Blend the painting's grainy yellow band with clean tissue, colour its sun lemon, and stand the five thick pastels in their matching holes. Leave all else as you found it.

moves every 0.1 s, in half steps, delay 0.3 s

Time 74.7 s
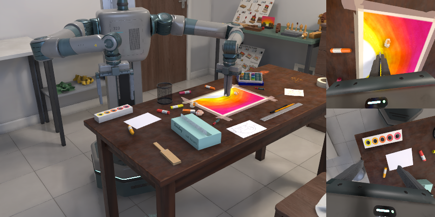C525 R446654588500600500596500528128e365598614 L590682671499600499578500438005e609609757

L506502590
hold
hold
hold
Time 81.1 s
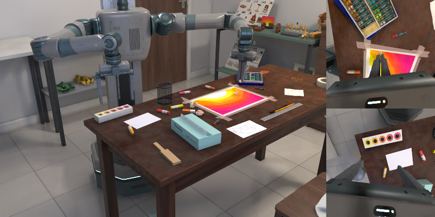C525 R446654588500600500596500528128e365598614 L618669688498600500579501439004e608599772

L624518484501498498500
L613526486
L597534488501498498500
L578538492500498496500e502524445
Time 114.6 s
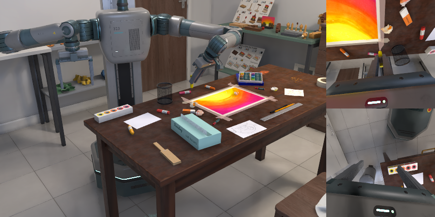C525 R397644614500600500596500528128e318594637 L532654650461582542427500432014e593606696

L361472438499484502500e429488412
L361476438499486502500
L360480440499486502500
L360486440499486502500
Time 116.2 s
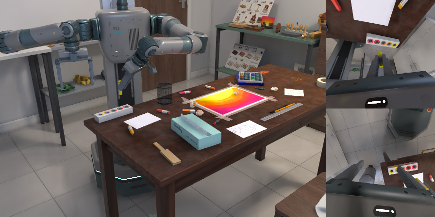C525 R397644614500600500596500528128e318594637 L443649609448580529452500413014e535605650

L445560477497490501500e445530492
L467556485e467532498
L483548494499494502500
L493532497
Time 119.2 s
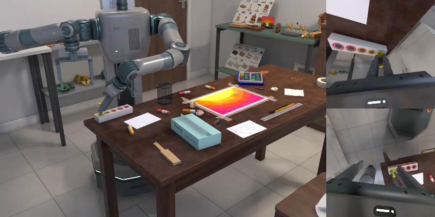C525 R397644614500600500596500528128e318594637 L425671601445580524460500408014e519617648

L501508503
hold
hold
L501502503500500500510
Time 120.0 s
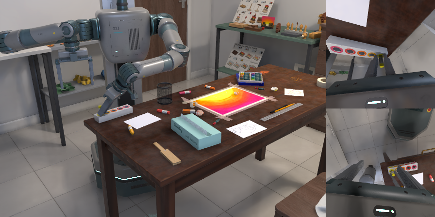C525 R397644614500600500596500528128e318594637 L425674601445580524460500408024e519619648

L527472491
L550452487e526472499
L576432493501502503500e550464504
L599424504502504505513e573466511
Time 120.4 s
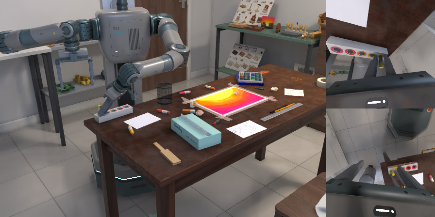C525 R397644614500600500596500528128e318594637 L426673600445580524460500408023e519618648

L620432516502506505500e593474521
L636446527504506506500e604484530
L643462536504506506500e610496538
L648476540503506508500e611506545
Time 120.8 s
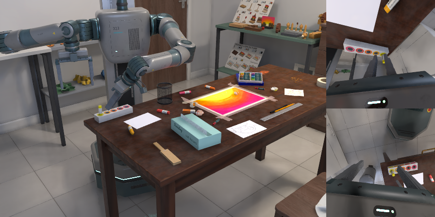C525 R397644614500600500596500528128e318594637 L440663600444579525459499409036e530613650

L648488544503506508500e607512550
L649500547504506506500e601516554
L645508547506506507500e592520557
L639520545504506506500e582522555
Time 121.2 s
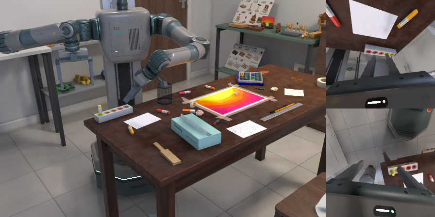C525 R397644614500600500596500528128e318594637 L463658605442576528456499410036e549613657

L629530543504506506500e570526553
L613540539504506506500e557526548
L592548533
L569554527503504503500
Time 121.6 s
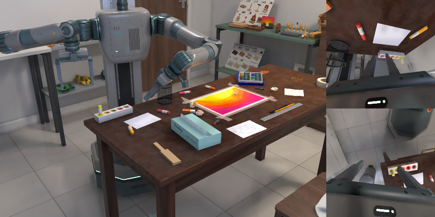C525 R397644614500600500596500528128e317594637 L485661612440573531454500411036e564616667

L546554520503504503500
L527546513
hold
hold
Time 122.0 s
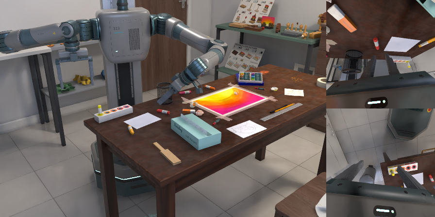C525 R397644614500600500596500528128e317594637 L497669616439571534452500412036e570620673

hold
hold
hold
hold
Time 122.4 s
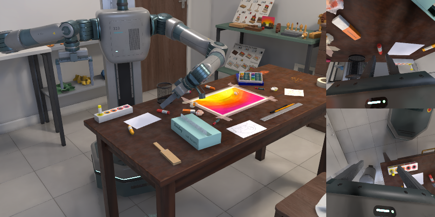C525 R397644614500600500596500528128e317594637 L499673617439571535451500413036e570623673

hold
L500500500
hold
hold
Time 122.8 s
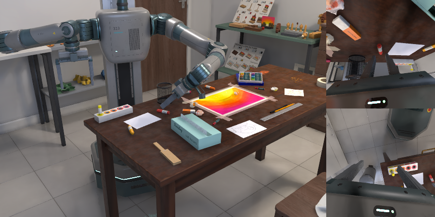C525 R397644614500600500596500528128e317594637 L499673617439571535451500413036e570623673

L499498502
hold
hold
hold
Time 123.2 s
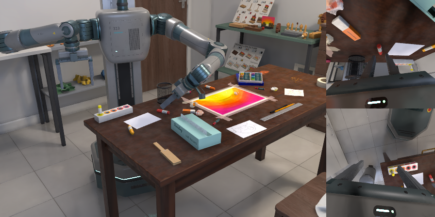C525 R397644614500600500596500528128e317594637 L499673616439571535451500413036e570623673

hold
hold
hold
hold
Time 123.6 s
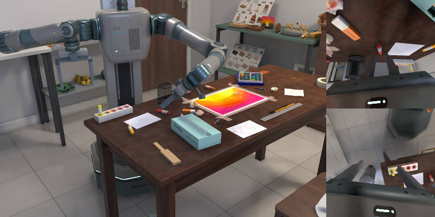C525 R397644614500600500596500528128e317594637 L499673616439571535451500413036e570623673

hold
hold
hold
L501518503
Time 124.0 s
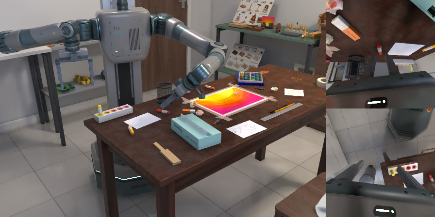C525 R397644614500600500596500528128e317594637 L499673616439571535451500413036e570623673

L501534503
L501544503
L501538503
L501528503
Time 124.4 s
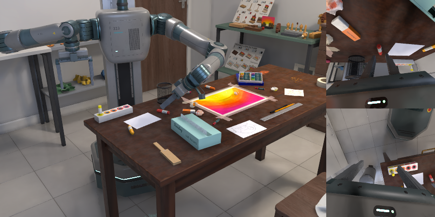C525 R397644614500600500596500528128e317594637 L499675616439571535451500413036e570624673

L501518503
hold
L499502502
L499500502
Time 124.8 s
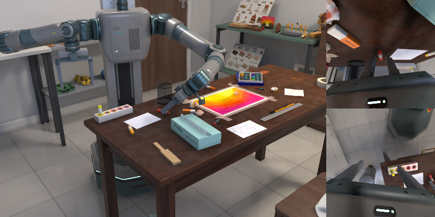C525 R397644614500600500596500528128e317594637 L499681617439571535451500413036e569627673

L499500502500502500491
hold
L501498503
hold
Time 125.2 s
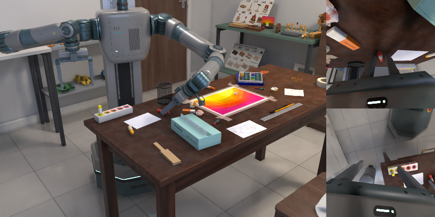C525 R397644614500600500596500528128e317594637 L499681617439571535451500413029e569627673

hold
L501498503500500500482
hold
hold
hold
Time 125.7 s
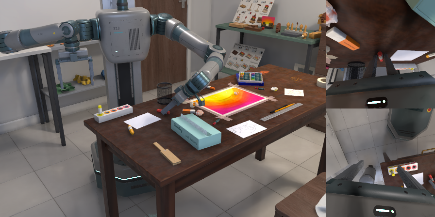C525 R397644614500600500596500528128e317594637 L499681617439571535450501413017e568627673

L497488503496504494500e498482493
L492470503489512485500e498460484
L486454503482520474500
L477446504478526468500
L468446505476528467500
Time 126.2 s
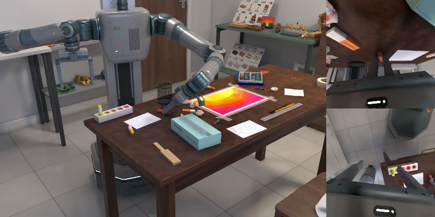C525 R397645614500600500596500528128e317594637 L499681617440572536449501414016e568625672

L462450505474528468500
L457454505474528468500
L455456506471528470500
L451458505470528471500
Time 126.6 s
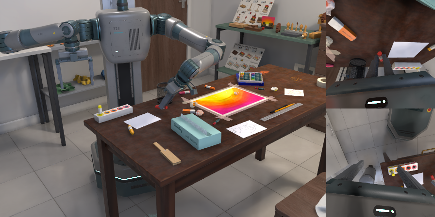C525 R397644614500600500596500528128e317594637 L495673617458585533438500421016e566614668

L448462506470528471500
L447466505470528473500
L447468505467528474500e454444469
L445470504466528476500
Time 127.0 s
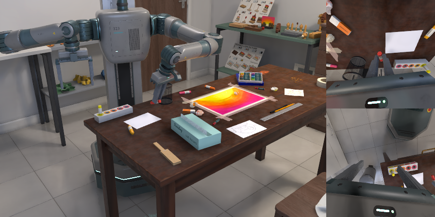C525 R397644614500600500596500528128e317594637 L487666617478595524427500432016e560605662

L445472504464528477500
L442474506463528479500
L440476505463528479500
L440478505464526482500
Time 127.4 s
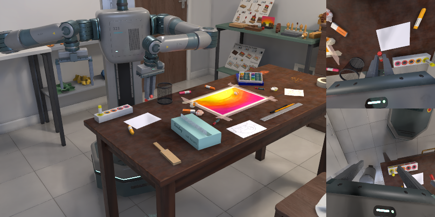C525 R397644614500600500596500528128e318594637 L479662618495599508417500444016e553597658

L440480505463526484500
L439482502461528485500
L438486504461528485500
L438490504460528487500
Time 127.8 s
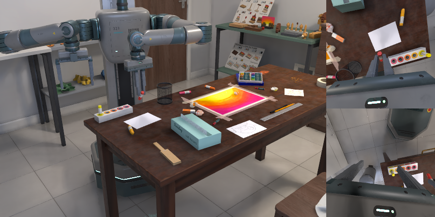C525 R397645614500600500596500528128e318594637 L469658618506599488410500457016e544591654

L437492503459528489500
L439498502459528490500
L439504502458528492500
L441514503460528493500
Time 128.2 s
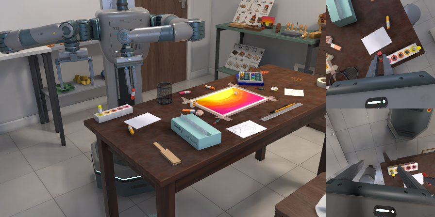C525 R397645614500600500596500528128e318594637 L459656618510593466404500471016e535587651

L447526503459528495500
L458532503463526496500
L473536504468522499500
L484528502477516500500
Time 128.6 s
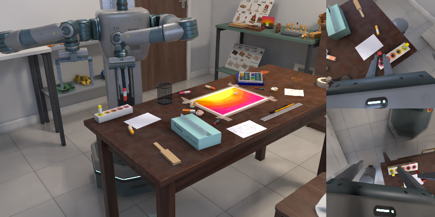C525 R397644614500600500596500528128e318594637 L450658618508583444401500487016e526587648

L494518504
hold
hold
hold
